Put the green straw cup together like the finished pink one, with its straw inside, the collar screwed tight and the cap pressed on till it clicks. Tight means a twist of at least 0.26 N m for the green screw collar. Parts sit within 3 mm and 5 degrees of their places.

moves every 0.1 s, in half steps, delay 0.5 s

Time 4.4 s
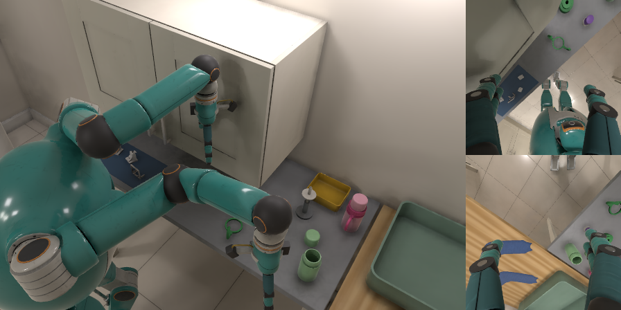C545 R522699352499600501489499599126t500425646i512574647m488574647e473672399 L489685451500600500510500400126t500575645i512426647m488426647e433638401

hold
B500498502
B499492506
B499485513
B498478518
B498472522
B498469525
B498468527
B498469526
B498472523
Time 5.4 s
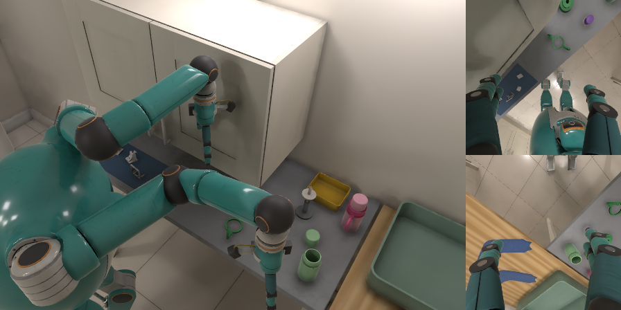C545 R524699352499600500486500599126t500425646i512574647m488574647e473672396 L487685449500600500513500401126t500575645i512426647m488426647e433638397

B498477519
B499484514
B500491508
B500496503
B501497505
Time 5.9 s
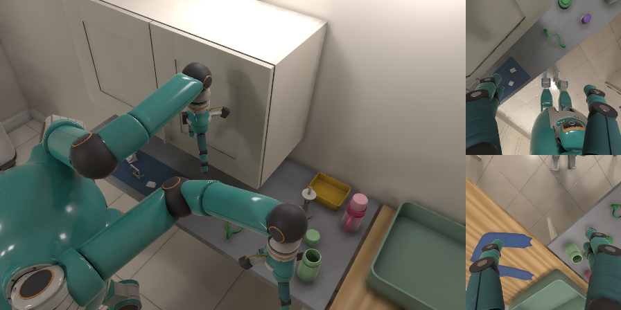C545 R529699347499600500476499597126t500425646i512574647m488574647e475672387 L483685441500600500523500403126t500575645i512426647m488426647e435638385

B503493512
B504488520
B505483527
B507479533
B509475539
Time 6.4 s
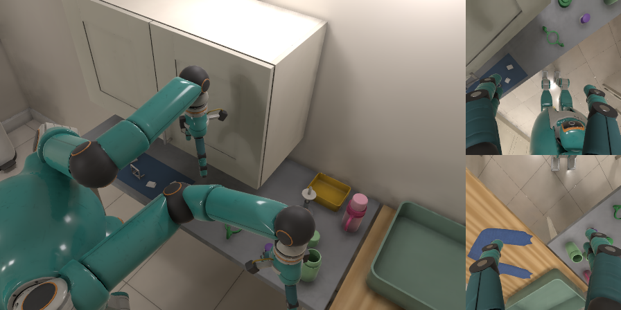C545 R531699347499600500473499596126t500425646i512574647m488574647e475672385 L482685439500600500526500403126t500575645i512426647m488426647e436638381

B510473544
B511470548
B512468552
B513466555
B513465558
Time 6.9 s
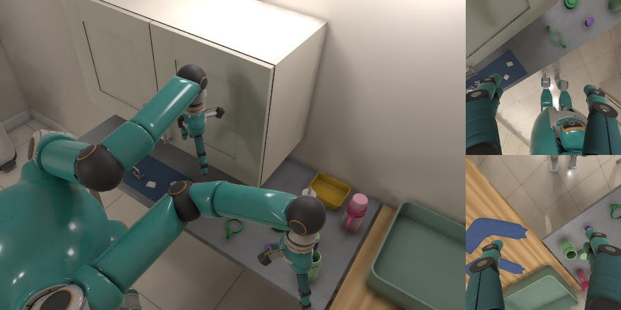C545 R540699354499600500463499593126t500425646i512574647m488574647e480672386 L481685440500600500536500407126t500575645i512426647m488426647e441638377

B514464559
B514464559
B514464559
B513464558
B513466556
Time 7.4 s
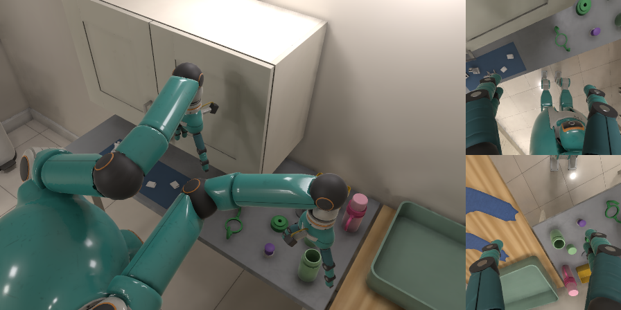C545 R553699370499600500445499583126t500425646i512574647m488574647e488672389 L478685442500600500554500416126t500575645i512426647m488426647e452638373

B512467554
B511469550
B510472545
B509475540
B508479535
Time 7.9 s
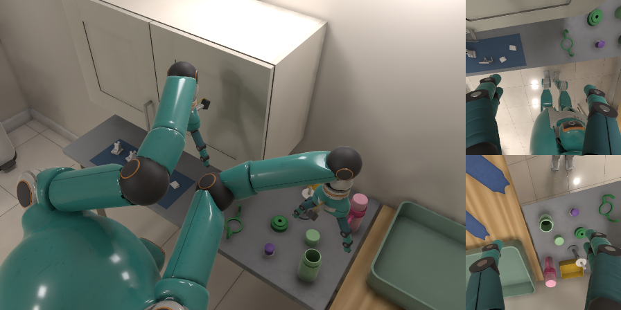C545 R564699390499600500428499569126t500425646i512574647m488574647e496672394 L475685444500600500572500430126t500575645i512426647m488426647e464638370

B507483529
B505486522
B503490516
B501495509
hold
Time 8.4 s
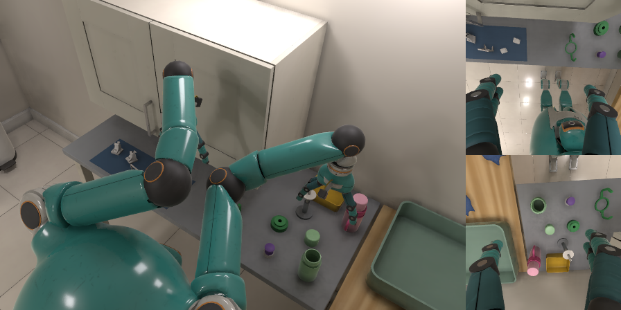C545 R569699406499600500417499556126t500425646i512574647m488574647e502672398 L472685444500600500582500443126t500575645i512426647m488426647e474638370

hold
hold
hold
hold
hold
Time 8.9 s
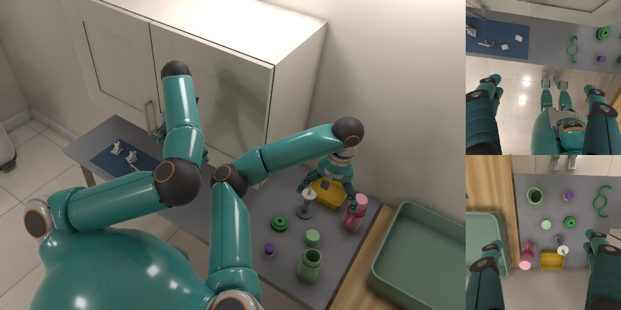C545 R570699411499600500414499551126t500425646i512574647m488574647e503672400 L471685444500600500585500448126t500575645i512426647m488426647e477638370

hold
E493500
E471500
E439500
E408499
E389499
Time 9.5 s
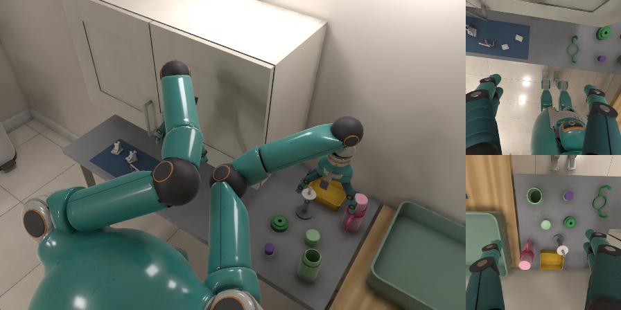C545 R569699411499600500414499551126t500425646i512574647m488574647e503672400 L471685444500600500585500448126t500575645i512426647m488426647e477638370

E388499
E405499
E438500
hold
hold
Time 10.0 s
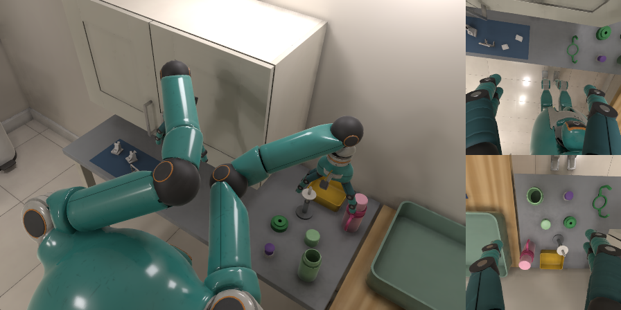C545 R570699411499600500414499551126t500425646i512574647m488574647e503672400 L471685444500600500585500448126t500575645i512426647m488426647e477638370

hold
hold
hold
hold
hold
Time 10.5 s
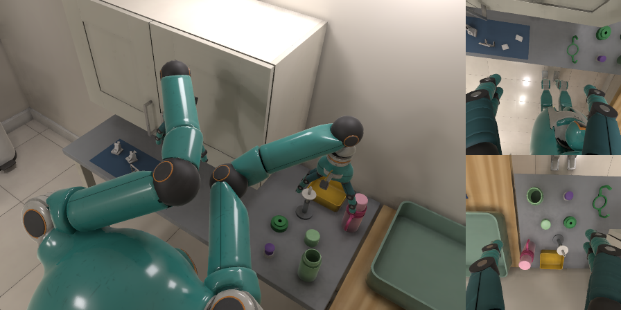C545 R570699411499600500414499551126t500425646i512574647m488574647e503672400 L471685444500600500585500448126t500575645i512426647m488426647e477638370

Lt500503499i500497499m500497499
Lt500512493i500488494m500488494
Lt500521486i500479487m500479487
Lt500523482i500476484m500476484
Li500482487m500482487
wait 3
R509490485487508495500t500502500i500498500m500498500e497484498 L489522514506496494500t500498502i500503502m500503502
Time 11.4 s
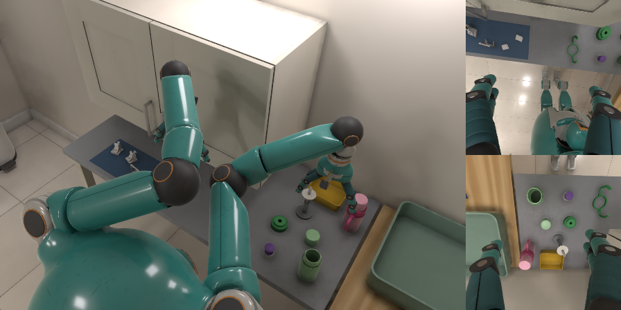C545 R570699411499600500414499551126t500425646i512574647m488574647e503672400 L471685444500600500585500448126t500590637i512412639m488412639e477638370

R520476467474518489500t500511500i500489500m500489500e498468496 L478546533514492488500t500489510i500512508m500512508
R529464452461526484500t500512500i500488500m500488500e505462496 L466566549525490482500t500488510i500513508m500513508e503506507
R535458442451530477500t500510499i500489499m500489499e509464496 L460580560532488477500t500487510i500512508m500512508e504506512
R536452440446530473500t500507499i500490499m500490499e512468496 L457584560537490478500t500493505i500508505m500508505
R535452442446526473500t500506500i500489500m500489500e515488498 L452584560540492480500t500498501i500502501m500502501
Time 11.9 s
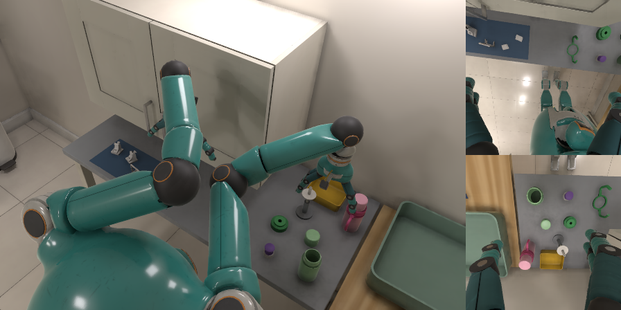C545 R570699411500600498415500552126t500425646i512574647m488574647e503671400 L471685445501600500585500448126t500602626i512398629m488398629e477638370

R532454442446524473500t500506500i500488500m500488500e520516502 L452582557542492481500t500494504i500506503m500506503
R528452445445522472500t500506500i500494500m500494500 L452580557543494484500t500499500i500501500m500501500e518546555
R525450447443518471500t500507500i500495500m500495500 L451576555544496485500t500494504i500505503m500505503
R524450449444516473500t500508500 L450572552547498484500t500501499i500499500m500499500
R519452453442516477500t500505501i500492500m500492500 L448570548549500485500e504574603
